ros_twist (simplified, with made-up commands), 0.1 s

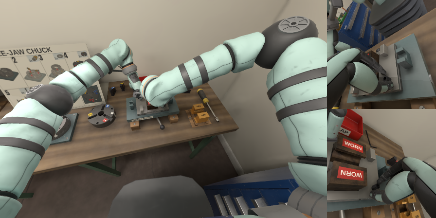R 475 -48 94, 0 0 -100, 87 -50 0, 8, tips 13 25 104, 13 55 105, 6 37 62. L 532 73 94, 0 -1 -100, 82 57 0, 8, tips 13 -25 104, 13 -55 105, 5 -36 62. Base. Camera 156 -7 490, 59 -7 -80, -9 -100 2

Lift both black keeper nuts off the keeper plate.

right_twist: {linear: {x: 0.000, y: 0.000, z: 0.000}, angular: {x: 0.00, y: 0.00, z: 0.00}}
right_gripper: {position: 0.006}
right_thumb: {thumb_x: 0.008, thumb_y: 0.033, thumb_z: 0.000}
right_index: {index_x: 0.000, index_y: -0.032, index_z: 0.001}
right_middle: {middle_x: 0.000, middle_y: 0.000, middle_z: 0.000}
left_twist: {linear: {x: 0.000, y: 0.000, z: 0.000}, angular: {x: 0.00, y: 0.00, z: 0.00}}
left_gripper: {position: 0.007}
left_thumb: {thumb_x: -0.004, thumb_y: -0.021, thumb_z: 0.000}
left_index: {index_x: 0.000, index_y: 0.024, index_z: 0.000}
left_middle: {middle_x: 0.000, middle_y: 0.000, middle_z: 0.000}
cmd_vel: {linear: {x: 0.000, y: 0.000}, angular: {z: 0.00}}
